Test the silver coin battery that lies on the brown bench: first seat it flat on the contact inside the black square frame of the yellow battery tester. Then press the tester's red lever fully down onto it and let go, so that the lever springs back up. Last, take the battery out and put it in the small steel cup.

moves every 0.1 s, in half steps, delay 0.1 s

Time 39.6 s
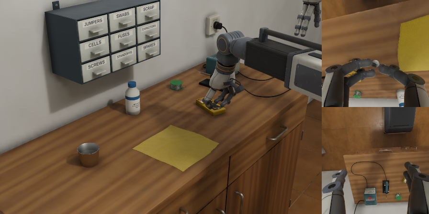C526 R635592606500600500436500423126t500425646i512574647m488574647e644540585 L548645552489597522422506438009t500515629i512485632m488494630e569585519

L410492440502484504500
L410492442501484506500
L408494446502484507500
L407494447502482507500
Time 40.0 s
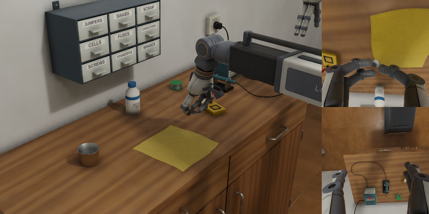C526 R635592606500600500436500423126t500425646i512574647m488574647e644540585 L525644538483596522431504428009t500515629i512485632m488494630e552584506

L408494446501482506500
L407494447501484506500
L406496449501484506500
L407496450501484506500
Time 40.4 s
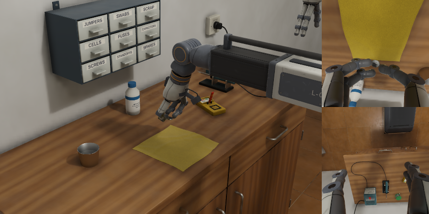C526 R635592606500600500436500423126t500425646i512574647m488574647e644540585 L507644529478595521439503421009t500515629i512485632m488494630e542584500

L407496450502484507500
L407496450502484507500t500499500i500505497
L406498451501484506500
L406498451501484506500
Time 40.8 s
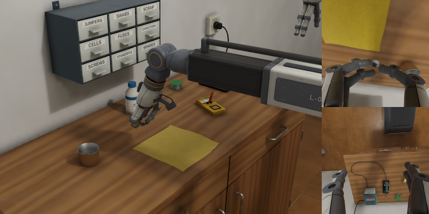C526 R635592606500600500436500423126t500425646i512574647m488574647e644540585 L483644517471594518450502413009t500516630i512486631m488494630e522585491

L406498451501484506500
L406500451501488506500
L406502454499492504500
L417504460
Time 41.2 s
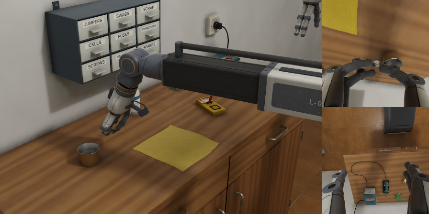C526 R635592606500600500436500423126t500425646i512574647m488574647e644540585 L462644507467593516458500409009t500516630i512486630m488494630e505586485

L432504467
L451506474
L470508484
L488504493
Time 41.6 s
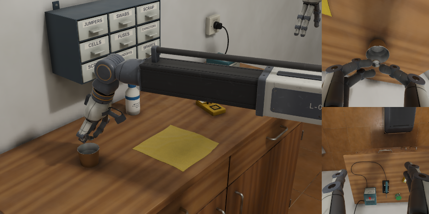C526 R635592606500600500436500423126t500425646i512574647m488574647e644540585 L451646501467593515459500409009t500516630i512486630m488494630e496587482

L498498496502498501500
hold
hold
hold
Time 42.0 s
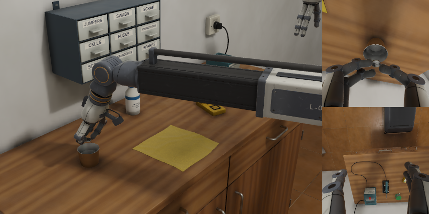C526 R635592606500600500436500423126t500425646i512574647m488574647e644540585 L450647501466593516459500409009t500516630i512486630m488494630e494588481

Lt500497498i500503499
hold
L503496500
hold
hold
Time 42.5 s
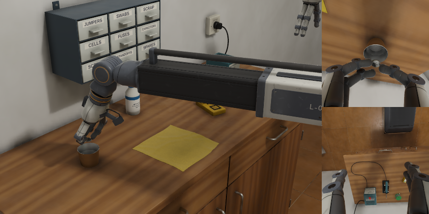C526 R635592606500600500436500423126t500425646i512574647m488574647e644540585 L450646501466593516459500409009t500516630i512486631m488494630e494588481

hold
L504504498498500499500
L505512497
L504518498
L502522497498500499500
